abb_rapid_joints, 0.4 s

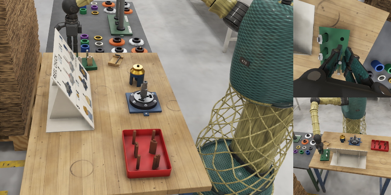R joints 128 44 16 74 -47 -60 20, 822 -603 92, 1 0 -100, -34 -94 0, 11. Torso joints 602. Camera 1306 867 906, -45 -67 -58, -86 50 10
MoveAbsJ [128.5,44.3,16.1,74.5,-46.6,-60.3,20.3], vmax, fine, tool0;
g_MoveTo 10.8;
Set_torso [602.1];

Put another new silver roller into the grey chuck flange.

MoveAbsJ [135.4,43.4,16.2,79.1,-47.7,-64.3,19.7], vmax, fine, tool0;
g_MoveTo 0.0;
